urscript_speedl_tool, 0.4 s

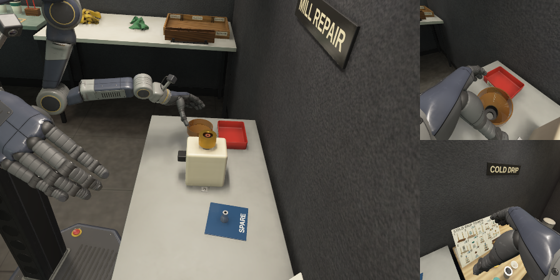R -159 298 330, 60 78 16, 58 -28 -77, 96, tips 15 -12 123, 21 106 124, 4 106 125, -13 107 122, -28 104 102. L -12 645 1013, 64 72 -25, -39 2 -92, 96, tips 15 24 116, 21 -118 117, 3 -118 118, -13 -119 114, -29 -115 94. Base. Camera 800, 4 60 80, 100 -7 0

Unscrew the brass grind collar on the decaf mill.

speedl(in_tool([0.000, 0.000, 0.000, 0.00, 0.00, 0.00]), a=5) # right
rq_move(0) # right
set_thumb([0.000, 0.000, 0.000]) # right
set_index([0.000, 0.000, 0.000]) # right
set_middle([0.000, 0.000, 0.000]) # right
set_ring([0.000, 0.000, 0.000]) # right
set_little([0.000, 0.000, 0.000]) # right
speedl(in_tool([0.086, 0.061, -0.020, -0.23, -0.30, 0.56]), a=5) # left
rq_move(0) # left
set_thumb([0.000, 0.000, 0.000]) # left
set_index([0.000, 0.000, 0.000]) # left
set_middle([0.000, 0.000, 0.000]) # left
set_ring([0.000, 0.000, 0.000]) # left
set_little([0.000, 0.000, 0.000]) # left
set_base([0.000, 0.000, 0.000])
